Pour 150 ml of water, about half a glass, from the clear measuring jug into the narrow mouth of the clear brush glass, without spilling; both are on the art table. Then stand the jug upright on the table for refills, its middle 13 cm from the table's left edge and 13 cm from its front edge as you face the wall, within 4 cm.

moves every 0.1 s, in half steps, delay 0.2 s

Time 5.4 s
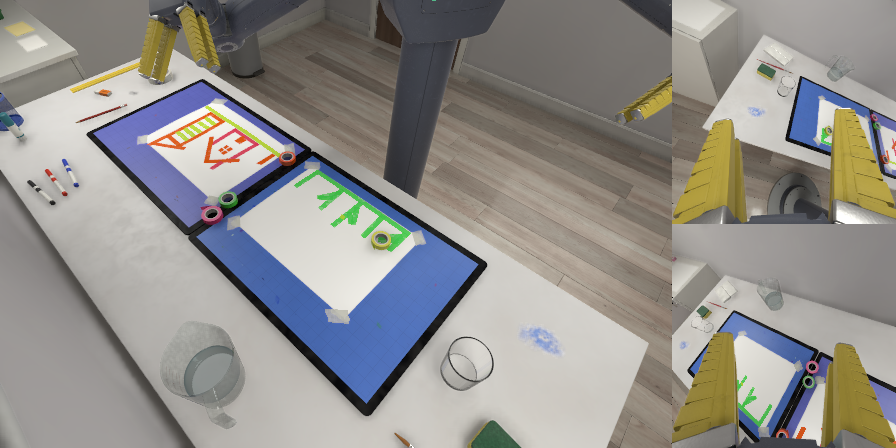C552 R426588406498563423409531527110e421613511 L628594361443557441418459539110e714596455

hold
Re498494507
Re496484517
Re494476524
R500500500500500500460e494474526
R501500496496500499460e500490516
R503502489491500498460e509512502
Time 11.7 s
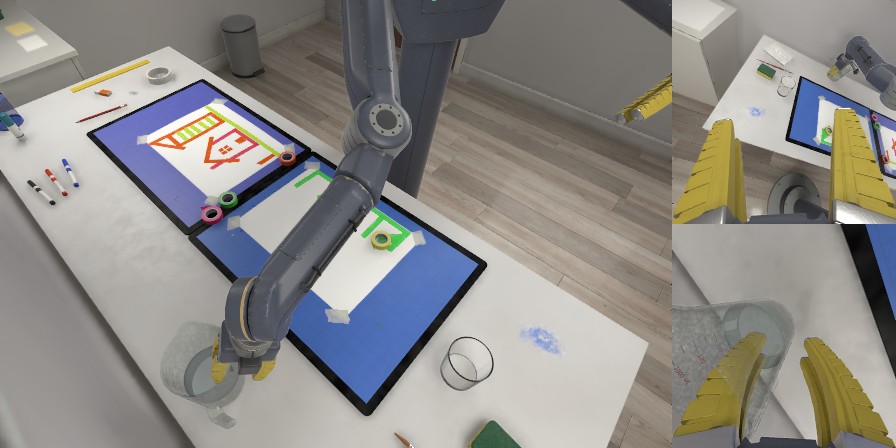C552 R452673299467594492593533514048e516599376 L628594361443557441418459539110e714596455

R500500500500500500460
R500500500500500500460
hold
R500500500500500500460
hold
hold
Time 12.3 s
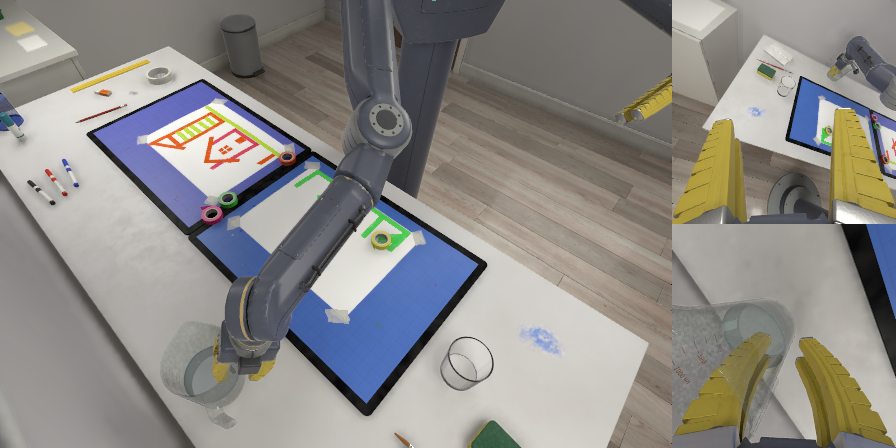C552 R452673299467594492593533514028e516599376 L628594361443557441418459539110e714596455

hold
hold
hold
R502492500
R502480501
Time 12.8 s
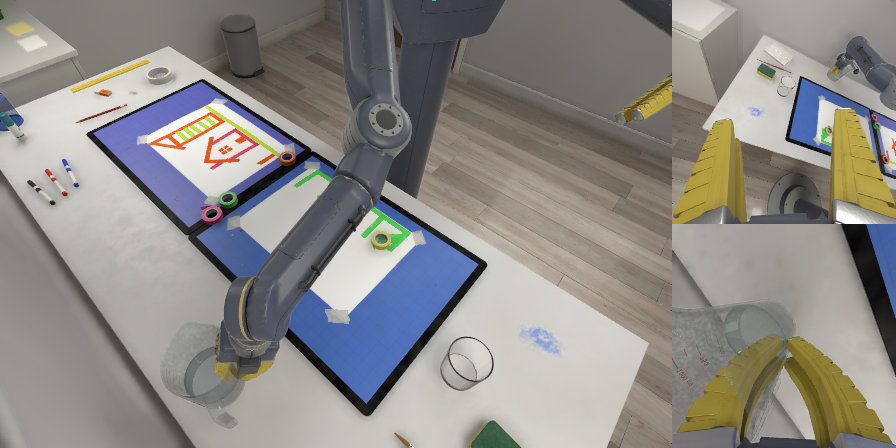C552 R452673299468594492593533514002e516599376 L628594361443557441418459539110e714596455

R501460506499500502500
R503444512e546476495
R509436518e556472495
R512440524e555476499
R509454520e541484500
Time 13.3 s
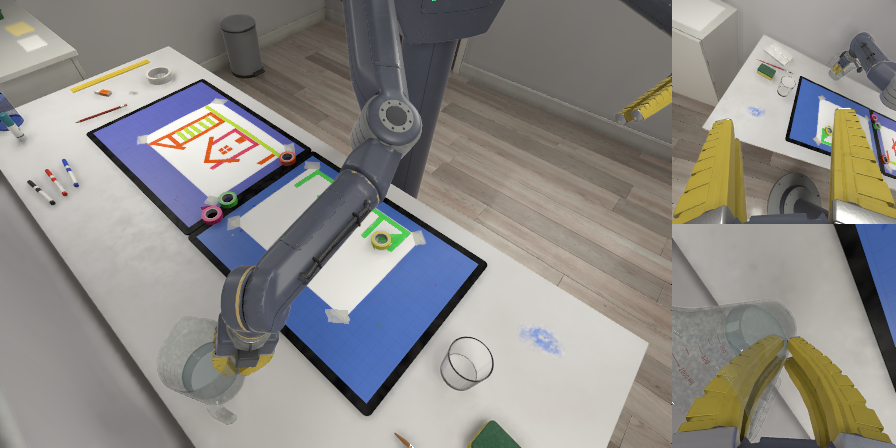C552 R453667301468594491593533514002e521596375 L628594361443557441418459539110e715596455

R506470515e527490502
R502484508e513496501
Re506498501
hold
hold
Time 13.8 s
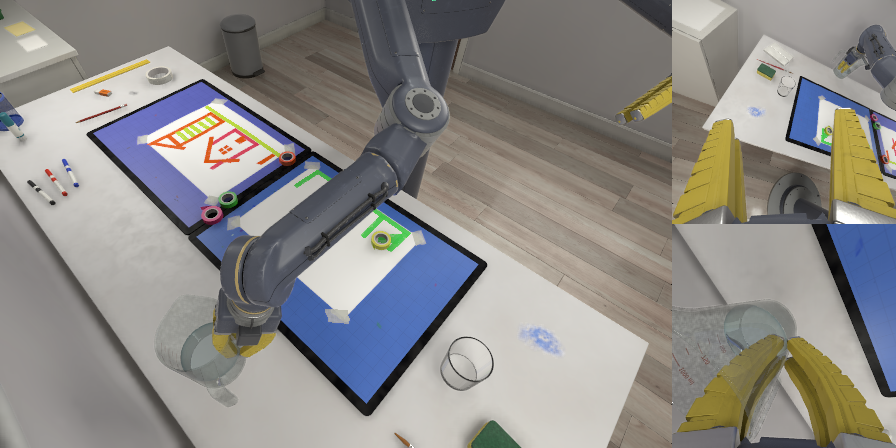C552 R455657305468594492593533514002e530592375 L628594361443557441418459539110e714596455

R500496500499500504500e499514504
Re493534512
Re486548518
R500496500e477562522
Re466582531
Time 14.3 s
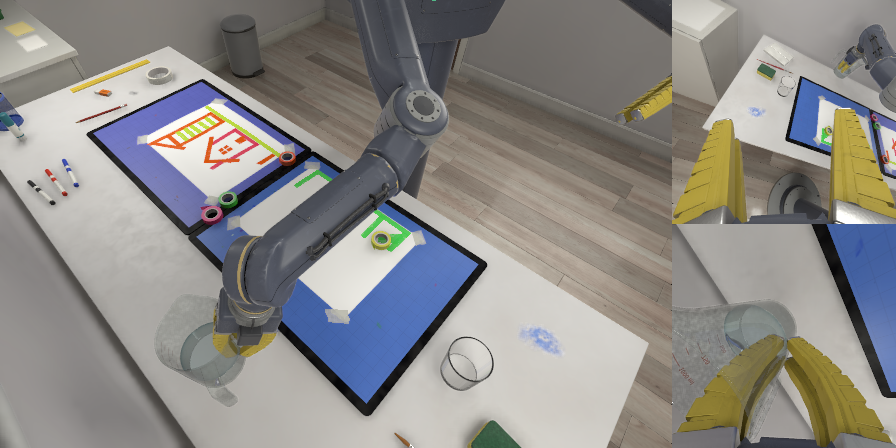C552 R455657305467594492593534514002e530594375 L628594361443557441418459539110e715596455

Re465568527
Re470544520
R500496500e461552524
Re458550523
Re459538518
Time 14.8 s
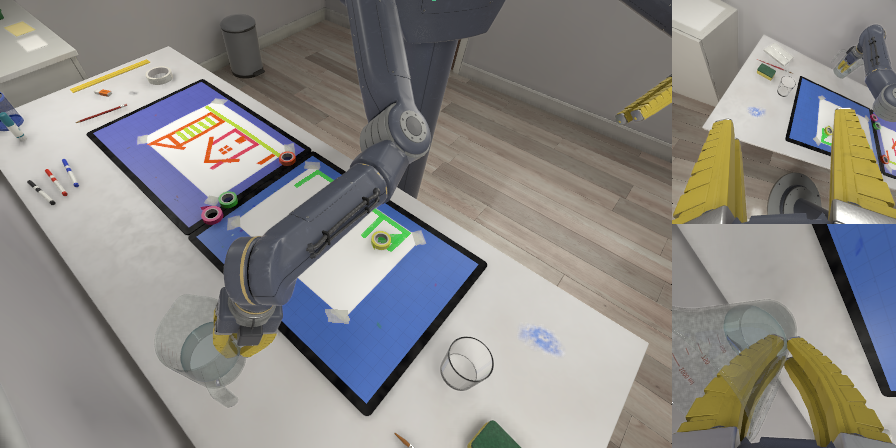C552 R455656305467594491593534513002e524606380 L628595361443557441418459539110e714596455

Re459534518
Re448540523
Re446536522
Re451526518
Re450522516
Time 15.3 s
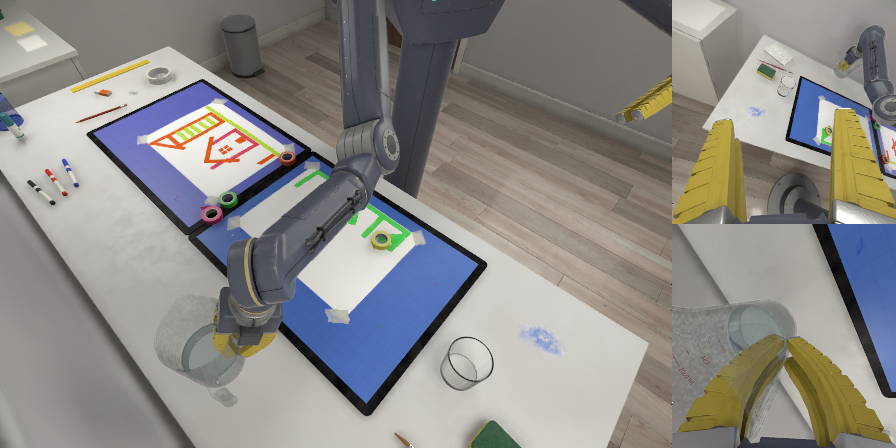C552 R455657305466594492593535514002e513617385 L628594361443557441418459539110e714596455

R500496502e456518515
R509494502500498500500e478514512
R519490504498494500500e504512509
R539484507498486500500
R558478511498480500500
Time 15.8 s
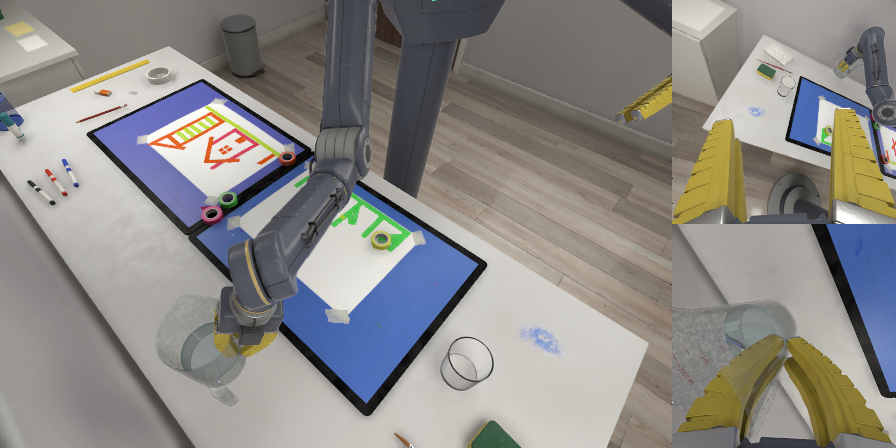C552 R455657305467594492593534514002e503622389 L628594361443557441418459539110e715596455

R577472512498476500500
R589468511498472499500
R598468513500470498500
R600470513499468496500
R602472512497468497500
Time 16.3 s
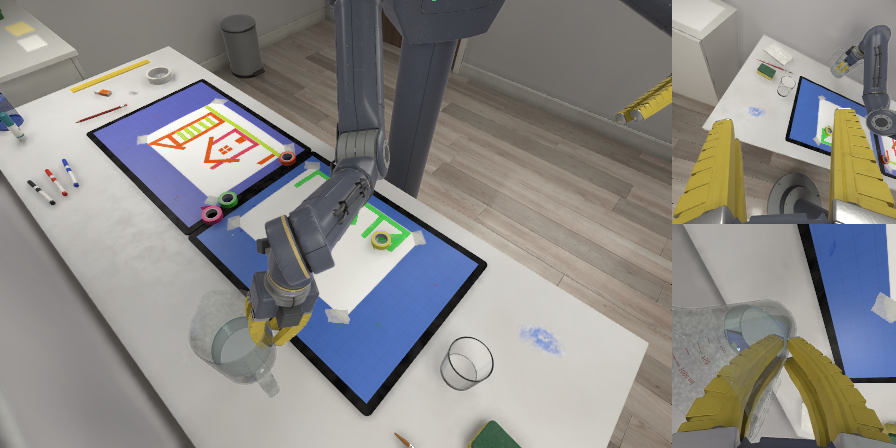C552 R472651308471594483589533531002e515627393 L628594361443557441418459539110e714596455

R602472512497470497500
R604474512499470494500e560504518
R604476512498470492500
R602478512496470493500
R605480509496472493500
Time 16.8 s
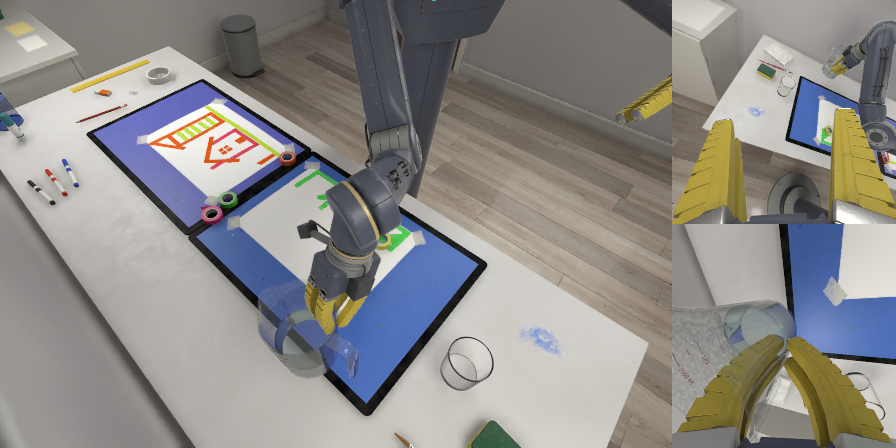C552 R498645311482595475579529554002e532629398 L628594361443557441418459539110e714596455

R605482509497472495500e548498519
R603484510498472492500e544498518
R602486512498472490500
R605486509497472488500
R607488507496474491500
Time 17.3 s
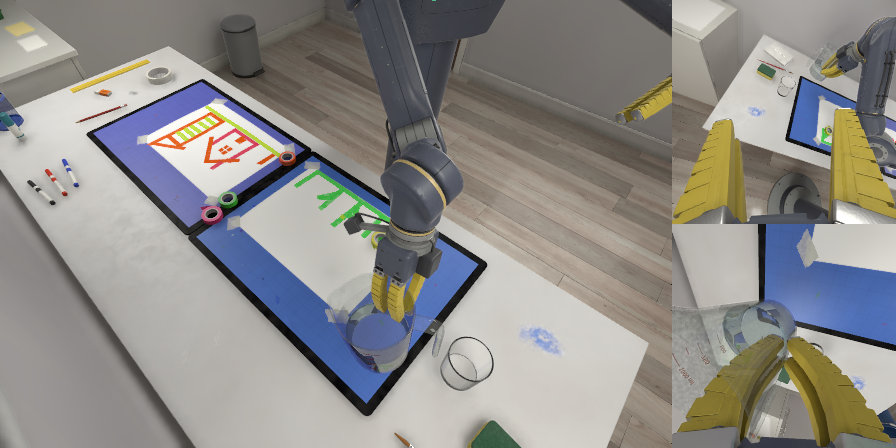C552 R523641314494595470566526571002e546629403 L628594361443557441418459539110e714596455

R605490507496474491500e523502517
R603492510498474490500e503510514
R603492510497474488500e498510509
R605490507497474486500e498508507
R603492508497474486500e488510501
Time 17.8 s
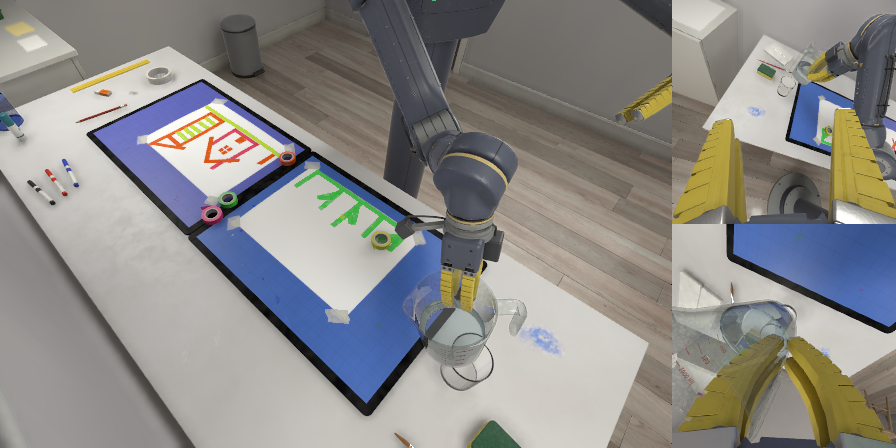C552 R550638317511595469549522585002e555628407 L628594361443557441418459539110e714596455

R596504507496476484500e465518498
R588520507499478480500e457524500
R572542507502482475500e463526507
R557554505501486471500e471528515
R536558504502490473500
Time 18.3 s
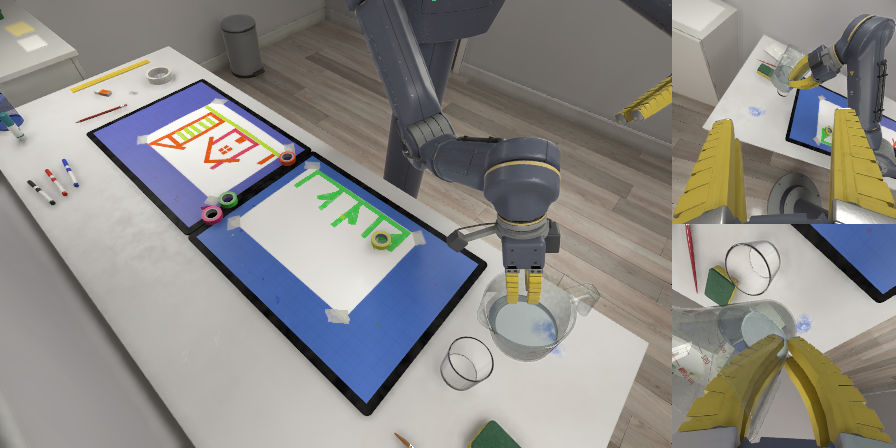C552 R577638319528592472530519593002e550631407 L628594361443557441418459539110e715596455

R521556501503494477500
R510540500502498483500
R502526500500500490500
hold
hold
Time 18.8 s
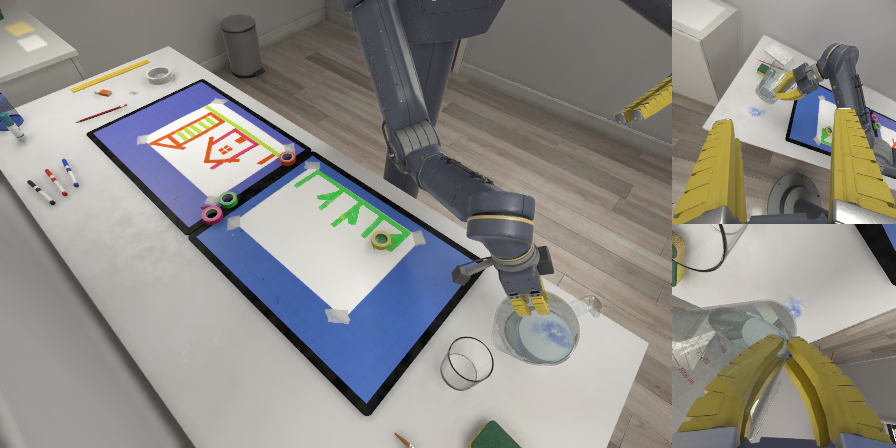C552 R589654320552583481523508597002e544636410 L628594361443557441418459539110e715596455

R498496500498500499500
hold
hold
R500498498499502494500
R500498498499502488500
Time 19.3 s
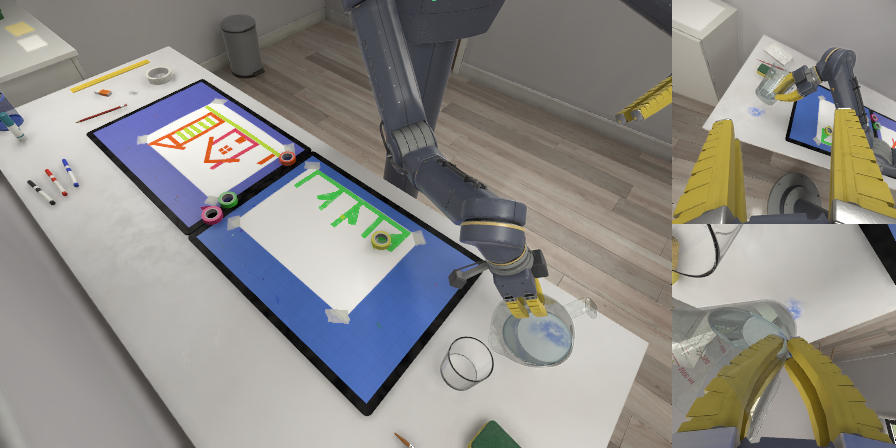C552 R589655320554582480523508597002e543637411 L628594361443557441418459539110e714596455

R498500500502502483500
R496498501503502479500
R494498499503502479500
R494498499503502479500
R494494499503502479500
